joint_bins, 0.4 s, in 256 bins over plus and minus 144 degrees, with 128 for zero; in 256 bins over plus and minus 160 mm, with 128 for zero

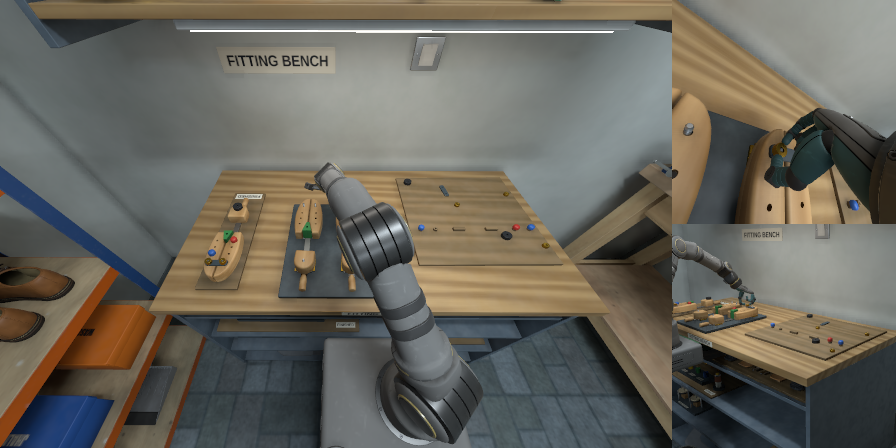R joints -41 37 -26 85 -21 40 66, 585 134 62, -1 0 -100, 87 -49 -1, 11, tips 15 22 90, 15 53 92, 6 38 53. Torso joints 474. Base. Head 0 49. Camera 17 160 623, 65 0 -76, 0 -100 0

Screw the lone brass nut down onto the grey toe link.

164 126 164 130 143 119 68 39 128 128 128 128 129 128 128 128 129 128 128 128 128 128 128
